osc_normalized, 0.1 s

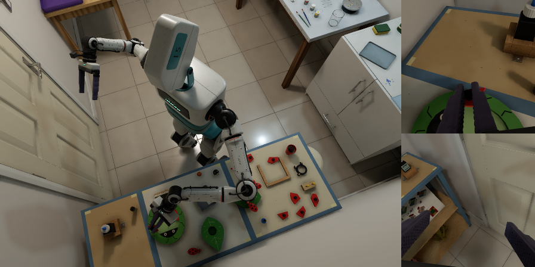R 368 -429 233, 68 34 -65, 12 -92 -36, 128. L 615 276 78, 71 -2 -71, -3 -100 1, 13. Base. Camera 458 495 1339, -26 -28 -92, -67 74 -3

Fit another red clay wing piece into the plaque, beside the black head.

[0.000, 0.000, 0.000, 0.000, 0.000, 0.000, -1.00, -0.026, 0.033, -0.019, -0.004, -0.003, -0.081, 1.00, 0.000, 0.000, 0.000]
